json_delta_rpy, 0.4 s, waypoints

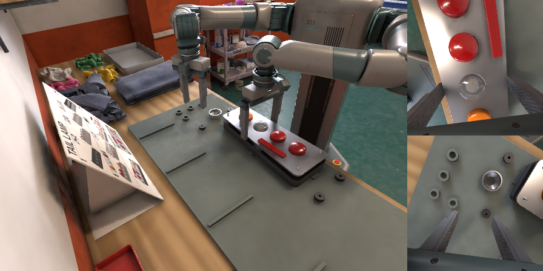R 675 -240 113, 0 0 -100, -5 100 0, 68. L 620 -3 60, 0 0 -100, 95 -31 0, 122. Base. Camera 1211 284 546, -58 -53 -62, -64 77 -7

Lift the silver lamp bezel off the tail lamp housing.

{"right": {"position": {"x": -0.1, "y": 0.4, "z": -0.4}}, "left": {"position": {"x": 0.1, "y": -0.4, "z": 8.6}, "grip": 0.88}}
